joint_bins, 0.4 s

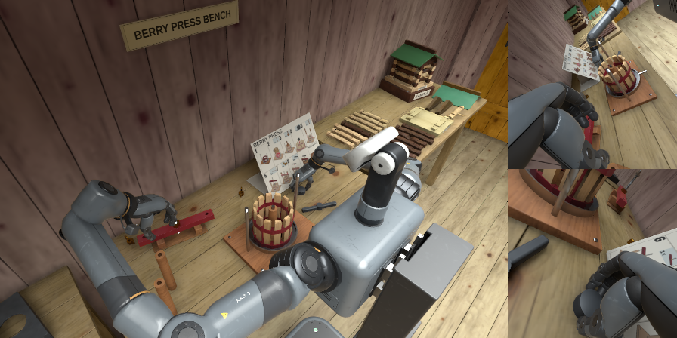R joints 13 67 -24 101 96 -59 -55, 509 -324 20, 1 0 -100, 37 93 0, 36, tips 16 20 123, 26 73 124, 6 73 124, -13 40 64. L joints 123 115 -116 92 -41 89 105, 426 384 404, 0 0 -100, -26 97 0, 44, tips 17 -16 123, 26 -77 125, 6 -77 124, -13 -40 67. Torso joints 724. Base. Camera -131 520 1057, 58 -49 -66, -66 -76 -1

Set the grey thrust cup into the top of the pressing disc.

128 129 129 129 128 128 128 57 128 130 128 128 126 128 128 126 128 128 128 124 128 128 128 128 128 128 128 117 128 128 128 128 128 128 128 128 128 128 128 128 128 128 128 128
